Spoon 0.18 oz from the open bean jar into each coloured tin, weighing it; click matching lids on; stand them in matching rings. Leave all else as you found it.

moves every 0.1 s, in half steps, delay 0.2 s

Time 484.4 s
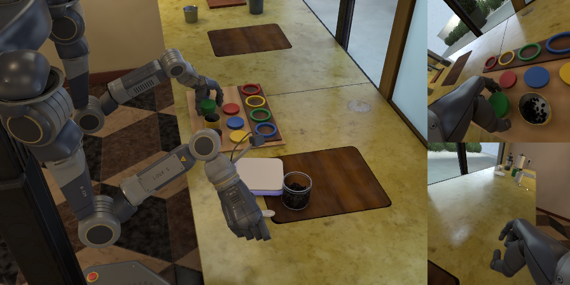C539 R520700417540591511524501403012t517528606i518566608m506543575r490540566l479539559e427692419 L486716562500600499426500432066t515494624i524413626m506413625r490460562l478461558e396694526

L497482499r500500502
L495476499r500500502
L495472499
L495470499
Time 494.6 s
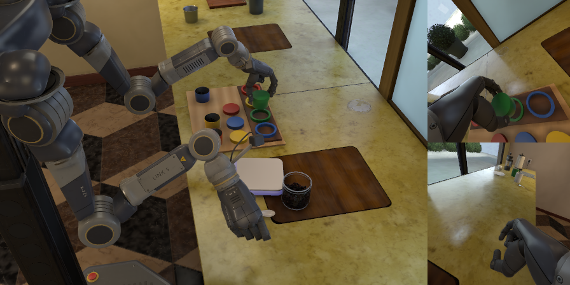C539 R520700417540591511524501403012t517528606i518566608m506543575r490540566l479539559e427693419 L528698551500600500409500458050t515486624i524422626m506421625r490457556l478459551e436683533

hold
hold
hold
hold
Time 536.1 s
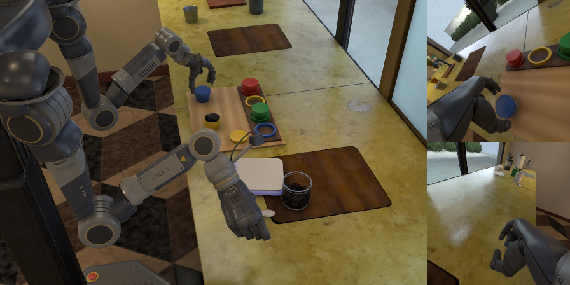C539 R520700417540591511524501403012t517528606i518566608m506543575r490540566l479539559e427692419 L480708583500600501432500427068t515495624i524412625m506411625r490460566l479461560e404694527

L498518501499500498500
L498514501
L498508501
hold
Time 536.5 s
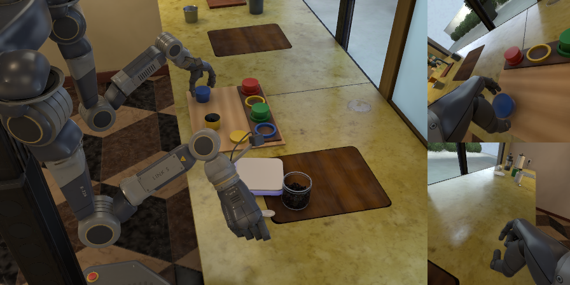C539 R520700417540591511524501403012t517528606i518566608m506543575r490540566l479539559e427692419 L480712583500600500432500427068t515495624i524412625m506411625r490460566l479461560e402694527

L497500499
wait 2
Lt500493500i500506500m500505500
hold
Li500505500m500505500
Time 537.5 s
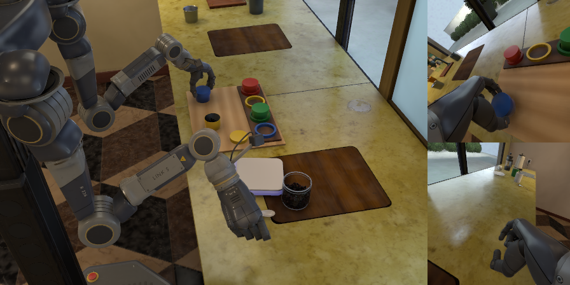C539 R520700417540591511524501403012t517528606i518566608m506543575r490540566l479539559e427692419 L480712583500600500432500427054t515488624i524419625m506419625r490460566l479461560e402694527

Lt502479497i499509499m500507498r500500498l500500498
Lt503465492i499516497m500514496r500500497
Lt503463490i498518497m500517495r500500497l501500497
L499492498t503462489i498521496m500519495r500500497
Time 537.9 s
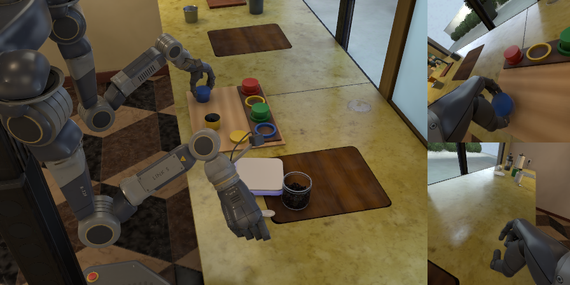C539 R520700417540591511524501403012t517528606i518566608m506543575r490540566l479539559e427692419 L480712583500600500432500427050t515485624i524420625m506420625r490460564l478461558e402694527

L499480498r500500497l501499497
L497462499r500500497
L498444501r500500497l500500498
L498440501r500499497l500500498
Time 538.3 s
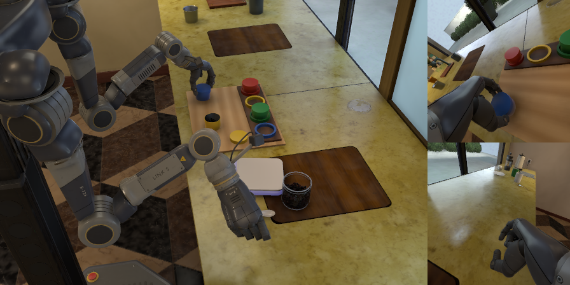C539 R520700417540591511524501403012t517528606i518566608m506543575r490540566l479539559e427692419 L480706583500600500432500427049t515485624i524421625m506421625r490460560l479460555e404694527

L499454498
L499474498r500499498l500499498
L497488499
L497496499
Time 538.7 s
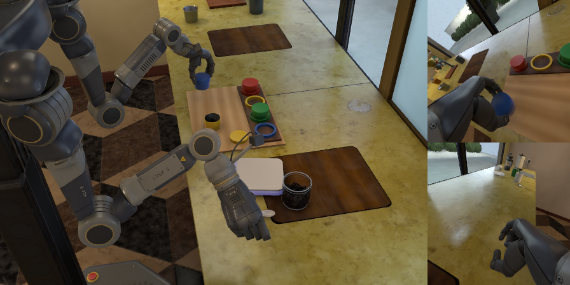C539 R520700417540591511524501403012t517528606i518566608m506543575r490540566l479539559e427692419 L480698583500600500432500427049t515485624i524421625m506421625r490459557l478459552e410693530

Lr499499499l500499499
hold
L503500493t502467492i498518497m500516496r500499499
L513500483500504500500t502471493i498516498m500515497r500498499
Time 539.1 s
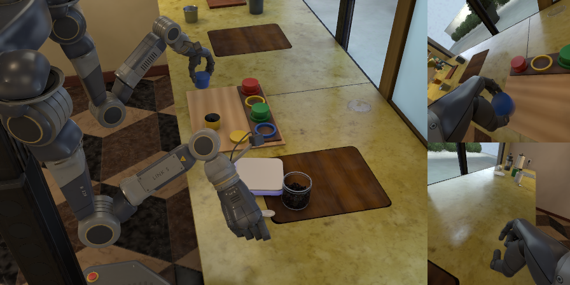C539 R520700417540591511524501403012t517528606i518566608m506543575r490540566l479539559e427692419 L480698583500600500432500427050t515485624i524420625m506420625r490458556l478458551e410693530

L530498465500508500500t501473494i498515498m500513497
L548498448500512500500t502475495i498514498
L561498435500514500500t501476495m500512497
L567498429500516500500t502477495i498513498
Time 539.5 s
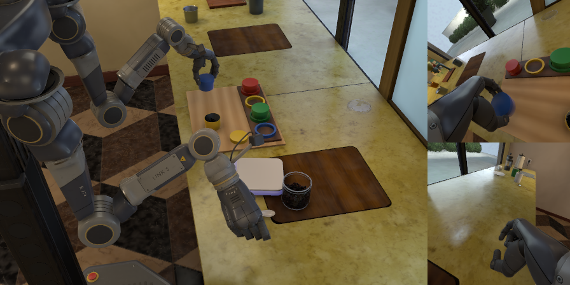C539 R520700417540591511524501403012t517528606i518566608m506543575r490540566l479539559e427692419 L487698576500600500428500431050t515485624i524420625m506420625r490457555l478458551e412692530

L568500427500516500500t502477496m500511498
L568500427500516500500t501479497i498512499
L568498427499516498500
L566498428499516498500m501510498
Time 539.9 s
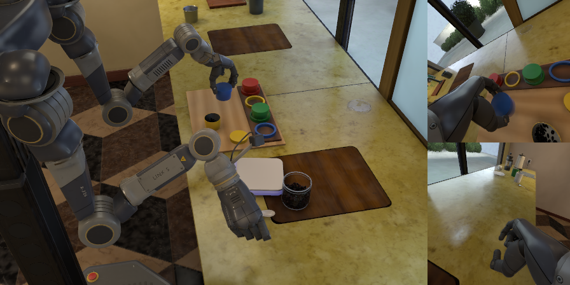C539 R520700417540591511524501403012t517528606i518566608m506543575r490540566l479539559e427692419 L503698560499600500420500440051t515486624i524420625m506420625r490457555l478458551e419691529

L566498428500518500500t502478496
L569498428500518500500
L567498429499516498500
L562498432499516498500
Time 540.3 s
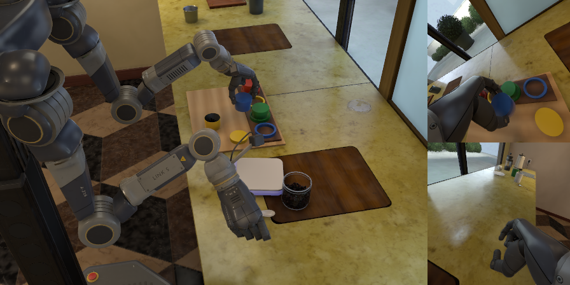C539 R520700417540591511524501403012t517528606i518566608m506543575r490540566l479539559e427692419 L520698542499600500412499452051t515486624i524421626m506421625r490457555l478458551e429687528

L550498444499512498500
L535498461499508498500
L519498477499506498500
hold
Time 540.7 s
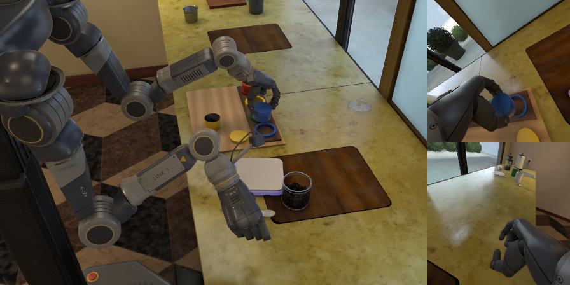C539 R520700416540591511524501403012t517528606i518566608m506543575r490540566l479539559e427692419 L530698531499600500409499459051t515486624i524421626m506421625r490457555l478458551e437683526

hold
hold
hold
hold
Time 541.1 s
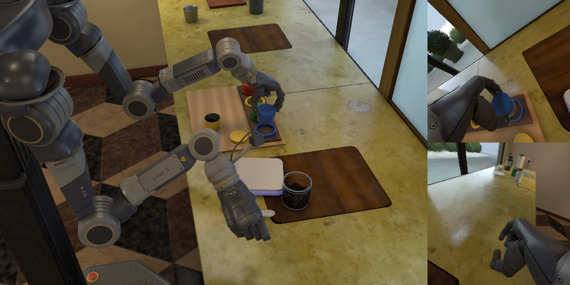C539 R520700417540591511524501403012t517528606i518566608m506543575r490540566l479539559e427693419 L531698531500600499408500461051t515486624i524421626m506421625r490457555l478458551e437682525

hold
L497498502
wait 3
L497510499
L496524500
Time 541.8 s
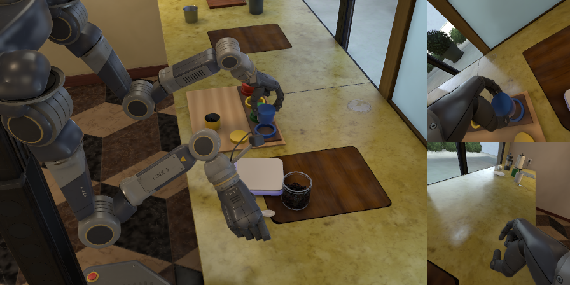C539 R520700417540591511524501403012t517528606i518566608m506543575r490540566l479539559e427692419 L531698531500600499408500460051t515486624i524421626m506421625r490457555l478458551e437682526

L494538501501500497500
L494544501
L496542500499500498500
L498534501
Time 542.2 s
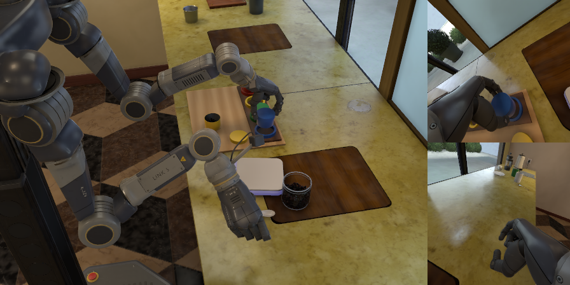C539 R520700417540591511524501403012t517528606i518566608m506543575r490540566l479539559e427693419 L531705531501600500408501460051t515486624i524421626m506421625r490457555l478458551e433685526

L498522501
L496514500
hold
hold
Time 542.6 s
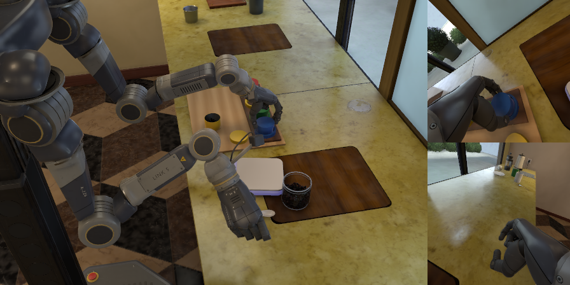C539 R520700417540591511524501403012t517528606i518566608m506543575r490540566l479539559e427692419 L531711531502600499408501460051t515486624i524421626m506421625r490457555l478458551e431686526

hold
Lt501489499i499506499m500505499
Lt500499500i500499500m500500501
Lt500501500i500498500m500498500
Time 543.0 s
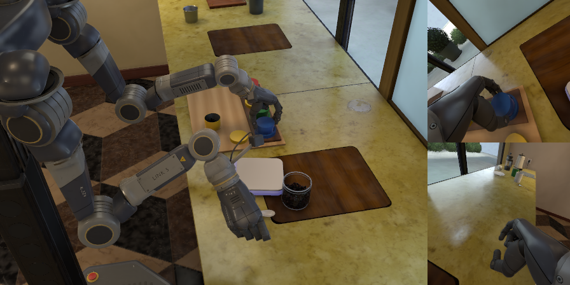C539 R520700416540591511524501403012t517528606i518566608m506543575r490540566l479539559e427692419 L531711531502600499408502460051t515486624i524420626m506420625r490457555l478458551e431686526

Lt500502500i500497500m500497500
Lt500503500i500497500m500497500
Lt500508500i500493500m500493500r500501502l500501501
Lt500508500i500493500m500493500r500504504l500500503
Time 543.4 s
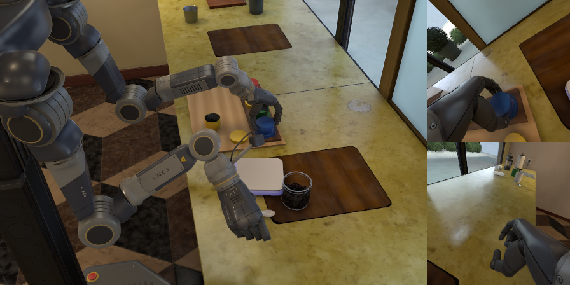C539 R520700417540591511524501403012t517528606i518566608m506543575r490540566l479539559e427693419 L530712531501600499408501460057t515489624i524417626m506417625r490457555l478458551e431686526

Lr500501505l500501503
Lr500501503l501502505
Lr500499504l501502504
L500496500r500500504l500500503
